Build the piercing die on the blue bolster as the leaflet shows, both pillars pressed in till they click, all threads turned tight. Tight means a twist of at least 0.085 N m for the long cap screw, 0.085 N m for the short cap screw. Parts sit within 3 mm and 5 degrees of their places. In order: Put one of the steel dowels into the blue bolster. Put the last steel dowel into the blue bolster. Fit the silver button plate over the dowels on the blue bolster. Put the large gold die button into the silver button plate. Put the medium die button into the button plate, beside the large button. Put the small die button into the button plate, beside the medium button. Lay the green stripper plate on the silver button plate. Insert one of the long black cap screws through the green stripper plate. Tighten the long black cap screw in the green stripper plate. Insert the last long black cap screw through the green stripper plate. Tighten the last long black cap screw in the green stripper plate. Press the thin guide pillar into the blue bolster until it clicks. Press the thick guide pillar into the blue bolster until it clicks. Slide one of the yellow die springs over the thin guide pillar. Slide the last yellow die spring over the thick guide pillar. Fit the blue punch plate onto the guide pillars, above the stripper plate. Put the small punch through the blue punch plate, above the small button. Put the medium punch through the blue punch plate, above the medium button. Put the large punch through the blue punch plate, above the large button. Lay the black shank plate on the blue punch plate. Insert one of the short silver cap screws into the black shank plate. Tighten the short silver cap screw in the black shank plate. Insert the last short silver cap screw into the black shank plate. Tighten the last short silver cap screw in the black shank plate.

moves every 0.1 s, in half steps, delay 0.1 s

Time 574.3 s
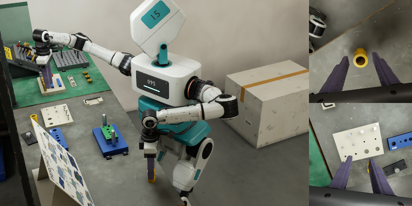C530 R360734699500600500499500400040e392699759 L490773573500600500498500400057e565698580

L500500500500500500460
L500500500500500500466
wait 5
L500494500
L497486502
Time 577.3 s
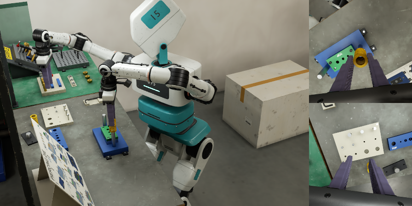C530 R360734699500600500499500400040e391699759 L447743625500600500498500400033e518676601

L498512501
L500528500
L500544500
L499556498
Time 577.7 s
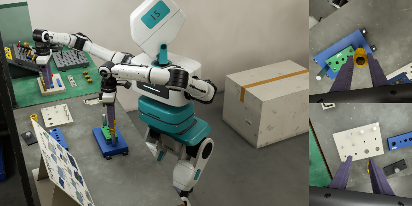C530 R360734699500600500499500400040e391699759 L447747625500600500498500400033e517677600

L500562500e493518490
L500558500e494516492
L500552500e494518492
L500540500e496516493
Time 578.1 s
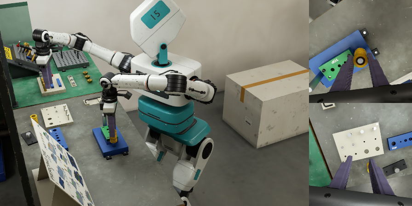C530 R360734699500600500499500400040e391699759 L447760625500600500498500400033e516682598

L500524500e497510495
L500510500e499504498
hold
hold
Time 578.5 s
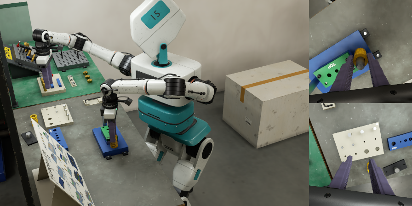C530 R360734699500600500499500400040e391699759 L447766625500600500498500400033e515684597

hold
L500500500500500500511
hold
hold
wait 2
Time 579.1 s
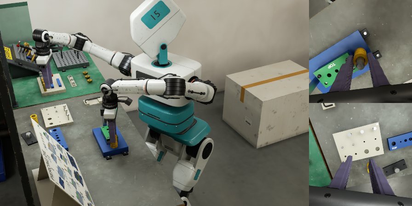C530 R360734699500600500499500400040e391699759 L447766625500600500498500400044e515684597

hold
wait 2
R487514492500500500518 L500480500
R473530482 L500458500
R458546470 L500444500
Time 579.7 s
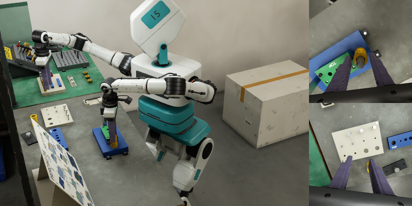C530 R358736698500600500499500400040e391699758 L447763625500600500498500400044e515684597

R446556464 L505444497
R441562460 L526452485e534476496
R441566460 L551464472e558478482
R445568462 L574476460e576488470
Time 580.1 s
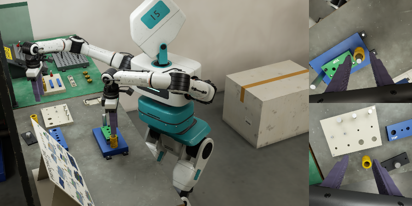C530 R347748690501600500499500400058e389700750 L450752623500600500498500400044e519679598

R453568467 L586488452e589498464
R468560478 L589492449e594504468
R483544490 L589492449e595508472
R495522496 L590492451e595514477
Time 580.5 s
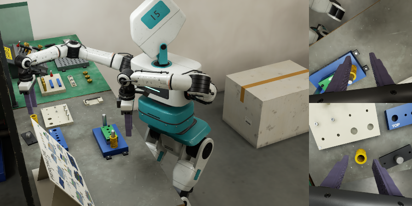C530 R338762684501600501499501400058e386702741 L469749613499600500498500400044e538678591

R499506498 L592492450e597518483
L591492448e596522488
L589492449e595526494
R500500500 L590492451e591532499
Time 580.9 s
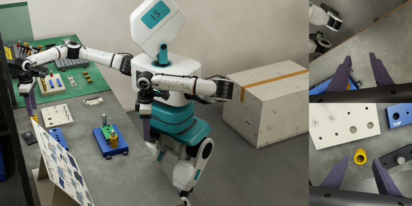C530 R338763684500600500499500400058e386703741 L488747602499600500498500400044e560682587

L591492448e590536504
L589492449e583538509
L584492453e576540512
L568494461e556534511
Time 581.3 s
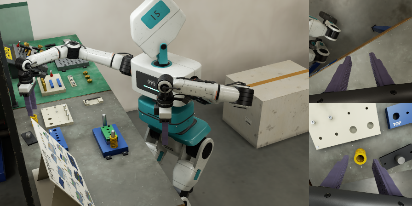C530 R338763684500600500499500400058e386703741 L508745591499600500498500400044e580690588

L549496472e537524509
L524498486
hold
hold
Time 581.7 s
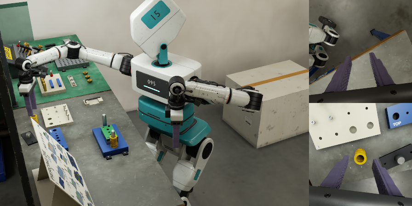C530 R338763684500600500499500400058e386703741 L517744586500600500498500400044e589696590

hold
hold
R500520500
R498538501
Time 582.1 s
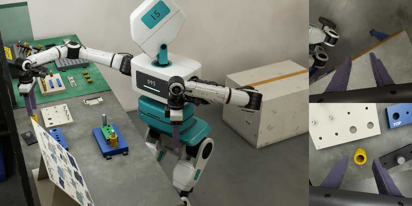C530 R338764684500600500499500400058e386703741 L516744586500600500498500400044e589696590

R498544501
R500538500
R500522500
hold
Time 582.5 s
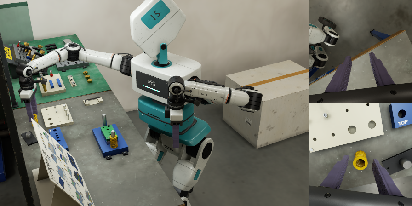C530 R338772684500600500499500400058e385706742 L516744586500600500498500400044e589696590

hold
R500500500500500500460
R500500500500500500460
R500500500500500500460
R500500500500500500460
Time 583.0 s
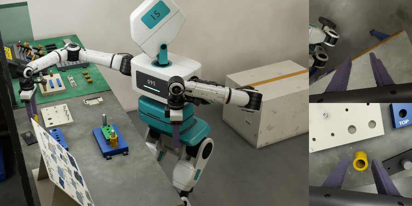C530 R338773684500600500499500400043e385706742 L516744586500600500498500400044e589696590

R500500500500500500490
R500500500500500500490
R500500500500500500490
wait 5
R500494500
R502484499
R515460494 L502500499
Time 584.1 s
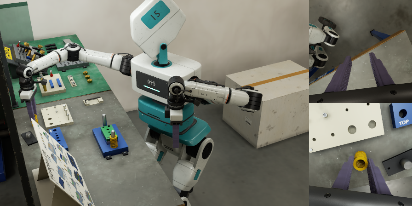C530 R338772684500600500499500400033e385706742 L516744586500600500498500400044e589696590

R537440490e507472507
R565442485
R587454479
R598466477
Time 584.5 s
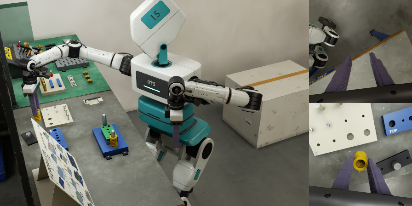C530 R346762682499600500499500400033e386702745 L517744586500600500498500400044e589696590

R600470476
R601470475
R601470475
R601472475e506476494
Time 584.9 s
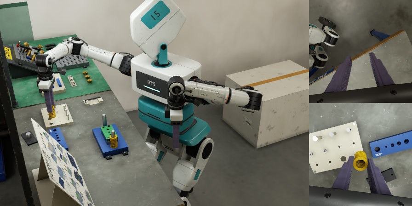C530 R367755677499600500499500400033e388700748 L517744586500600500498500400044e589696590

R601472475e505472487
R601470475e505472479 L500500500
R601472475e506470474
R601472475e509466470
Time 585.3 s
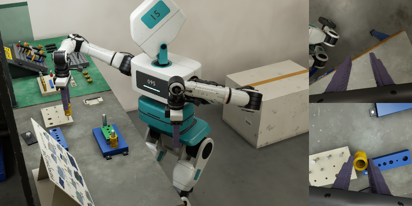C530 R389749671499600500499500400033e389695745 L517744586500600500498500400044e589696590

R603470474e511462463
R603470474e514460459
R600472473e517458457
R601478475e521458452
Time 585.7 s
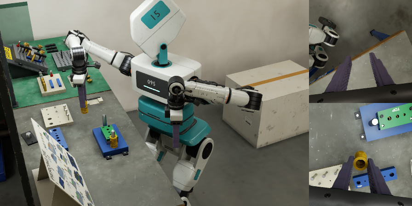C530 R411743666499600500499500400033e391686737 L516744586500600500498500400044e589696590

R597486475e522462451
R571504481e516476463
R543520488e506492477
R518520495
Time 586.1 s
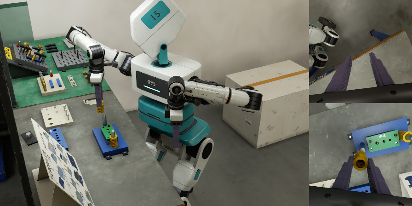C530 R430740661499600500499500400033e396678727 L517744586500600500498500400044e589696590

hold
hold
R500498500
hold
R500504500
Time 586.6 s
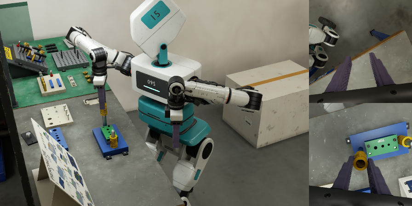C530 R432743660500600500499500400033e396678726 L516744586500600500498500400044e589696590

R500512500
R500528500
R500544500
R500556500499500498500
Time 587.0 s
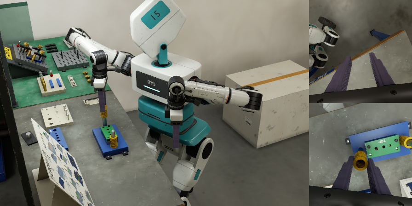C530 R432747660500600500499500400033e395679725 L517744586500600500498500400044e589696590

R500562500e489518495
R500560500e492514491
R500552500e493514490
R500538500
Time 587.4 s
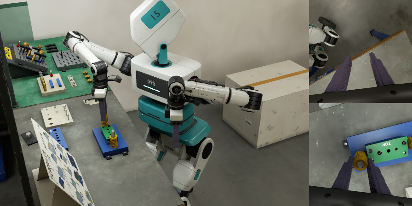C530 R432760660500600500499500400033e393683724 L516744586500600500498500400044e589696590

R501524502
R500510500
hold
hold
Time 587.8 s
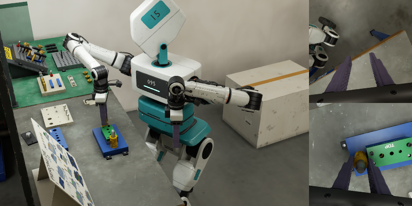C530 R432765660500600500499500400033e392686723 L517744586500600500498500400044e589696590

hold
R500500500500500500511
hold
hold
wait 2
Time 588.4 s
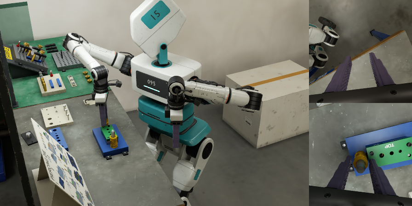C530 R432765660500600500499500400044e392686723 L516744586500600500498500400044e589696590

hold
R500478500
R500456500
R500444500
R494446499500504500536
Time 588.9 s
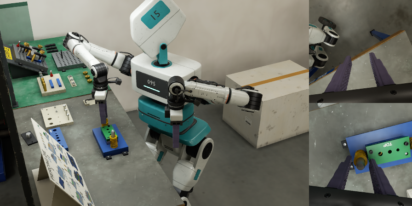C530 R432760660500600500499500400044e392684724 L516744586500600500498500400044e589696589

R466464492500520500500
R436488483501538502500e499500513
R412510477502552499500e495508511
R400524474500558500500
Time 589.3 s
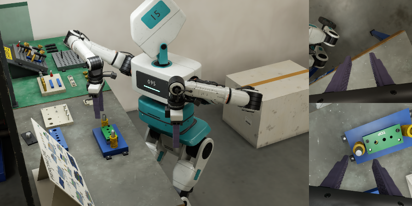C530 R425753659500600500484500401069e393683727 L517744586500600500498500400044e589696590

R396530474501560502500
R396530474501560502500
R394530472499562503500
R394532472499562503500e496512483
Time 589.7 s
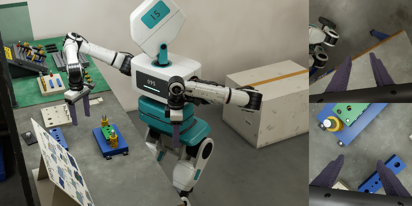C530 R403758653501600501443501418080e391687727 L516744586500600500498500400044e589696590

R400538474499558503500
R408542475499554503500
R434546482498538501500
R462544490498522501500
